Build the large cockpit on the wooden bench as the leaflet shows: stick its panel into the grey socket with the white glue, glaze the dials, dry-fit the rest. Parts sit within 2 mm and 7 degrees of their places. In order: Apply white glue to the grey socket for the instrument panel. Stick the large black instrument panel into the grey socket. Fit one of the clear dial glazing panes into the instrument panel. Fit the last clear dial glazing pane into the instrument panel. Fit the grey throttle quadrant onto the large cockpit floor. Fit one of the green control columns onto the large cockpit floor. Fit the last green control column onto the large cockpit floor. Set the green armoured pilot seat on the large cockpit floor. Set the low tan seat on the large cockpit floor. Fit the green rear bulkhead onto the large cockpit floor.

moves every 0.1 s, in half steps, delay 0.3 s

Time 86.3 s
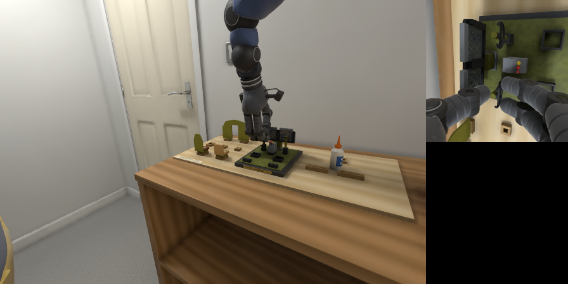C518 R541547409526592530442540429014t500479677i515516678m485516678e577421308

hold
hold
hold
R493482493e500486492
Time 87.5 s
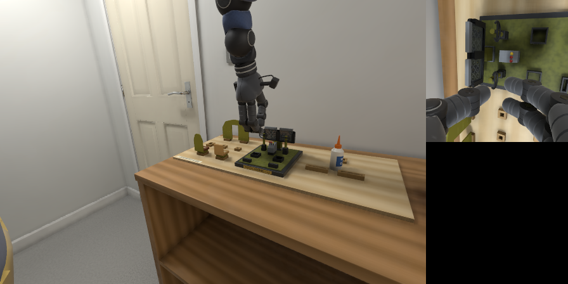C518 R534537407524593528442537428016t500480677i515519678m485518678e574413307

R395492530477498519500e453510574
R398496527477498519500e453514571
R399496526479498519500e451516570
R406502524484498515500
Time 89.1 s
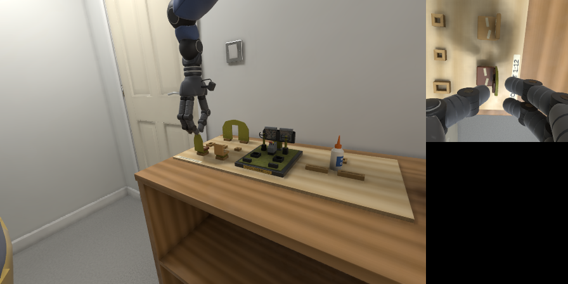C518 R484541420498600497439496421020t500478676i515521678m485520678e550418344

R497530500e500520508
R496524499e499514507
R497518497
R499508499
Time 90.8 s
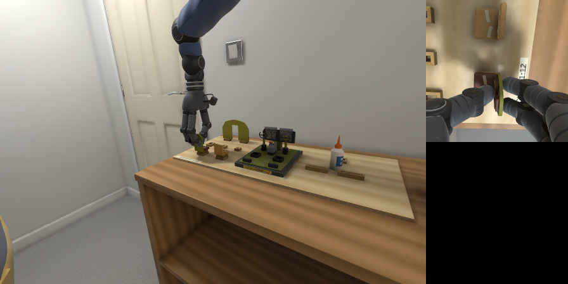C518 R485552420498600497439496421007t500486677i515515678m485515678e551425346

Rt500508496i500494497m500495498
Rt500510495i500492496m500492497
R499496499i500493497
R499488499i500493497m500492497
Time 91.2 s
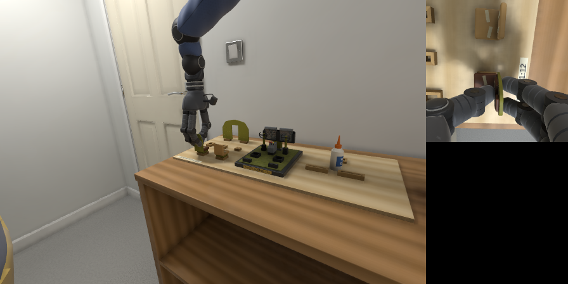C518 R485552420498600497439496421004t500487677i515514678m485515678e551425346

R497476500t500509496
R499466499
R501458496
R521448487
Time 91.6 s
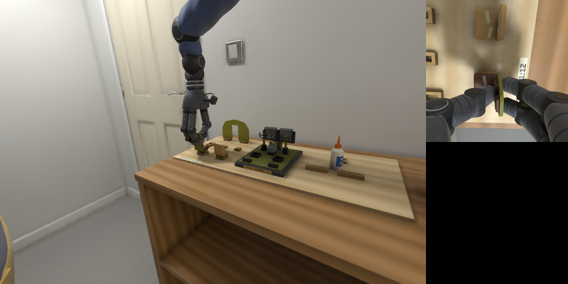C518 R485550421498600497439496421003t500488676i515513678m485514678e551424346

R544440476
R570450464e545472438
R583468455499500501500e551480430
R590486450e554492427
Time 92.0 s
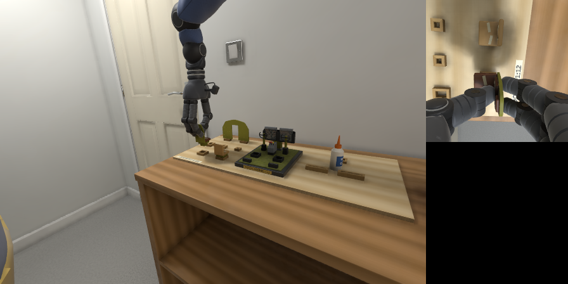C518 R488541419498600497439497421003t500488676i515513678m485514678e552420343

R590496450e553500429
R590500450499502499500e550504429
R590502453e549504428
R581510455e542512438
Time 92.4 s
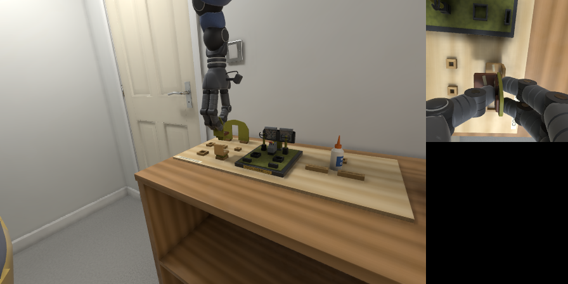C518 R506536409497600497439496421003t500488676i515513678m485514678e563415327

R568518462e535516451
R547528473e526522469
R528530485e517522485
R511520491e508516494
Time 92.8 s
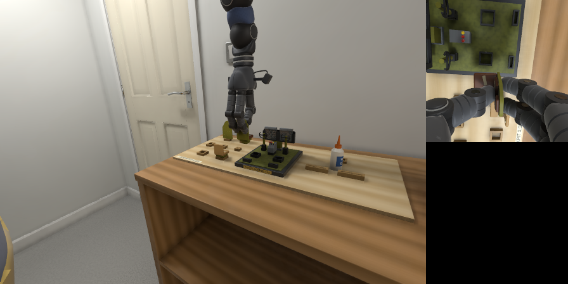C518 R525538399497600497439496421003t500488676i515513678m485514678e573415312

R501504499e504508498
R497496500500500500500e501504501
Re500504503
hold
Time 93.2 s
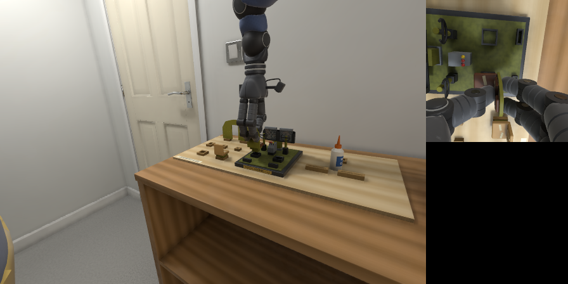C518 R530543396497600497439496421003t500488676i515513678m485514678e576419308

R496498499500502500500
R496502499500504500500
R496506499501506501500
R497506500
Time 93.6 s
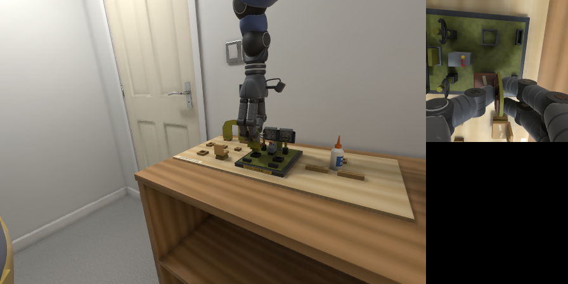C518 R530543396497600496438495421003t500488676i515513678m485514678e576419308

R497506500
R496508499
R496510499
R497510500
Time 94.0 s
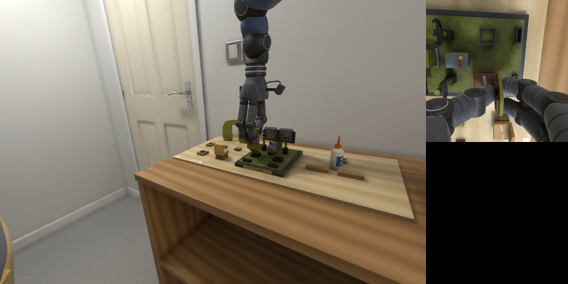C518 R530545396496600497436495423003t500488676i515513678m485514678e577421307

R497508500
R497504500
hold
hold
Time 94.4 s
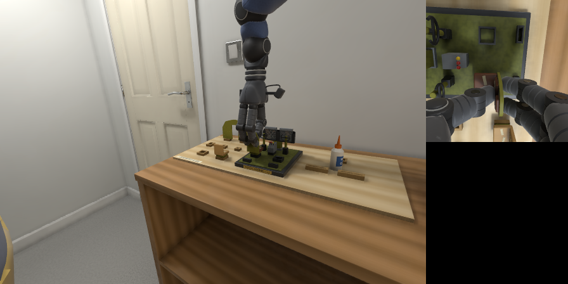C518 R530548396496600497436495423003t500488676i515513678m485514678e578422308

Rt500504499i500496499m500496499
Rt500499500i500499500m500499500
Rt500498500i500502500m500502500
Rt500497500i500503500m500503500
Rt500497500i500504500m500504500
Rt500493500i500506500m500506500
Ri500504500m500503500
